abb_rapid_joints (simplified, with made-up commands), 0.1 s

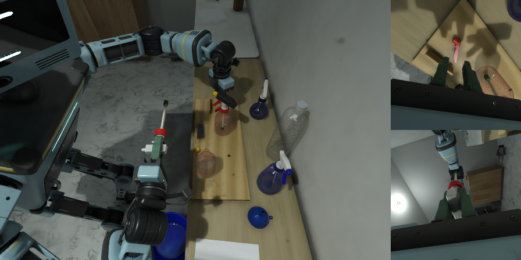R joints 64 29 -22 121 -72 58 52, 442 -41 257, 0 100 0, -1 0 -100, 16. L joints 115 40 -77 73 -97 94 63, 628 300 88, 0 -2 -100, 52 -86 2, 28. Torso joints 322. Base. Camera 572 -330 720, -6 58 -81, 100 3 -5
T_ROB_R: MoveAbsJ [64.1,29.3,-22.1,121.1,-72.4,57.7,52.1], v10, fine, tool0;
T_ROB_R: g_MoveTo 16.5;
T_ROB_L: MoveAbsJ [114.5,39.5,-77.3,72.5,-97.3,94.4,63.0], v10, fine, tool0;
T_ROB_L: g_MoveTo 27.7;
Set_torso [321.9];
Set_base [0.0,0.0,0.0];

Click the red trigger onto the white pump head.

T_ROB_R: g_MoveTo 0.5;
T_ROB_L: MoveAbsJ [115.0,39.2,-79.9,72.3,-97.1,93.0,64.3], v150, fine, tool0;
Set_base [0.0,0.1,0.0];
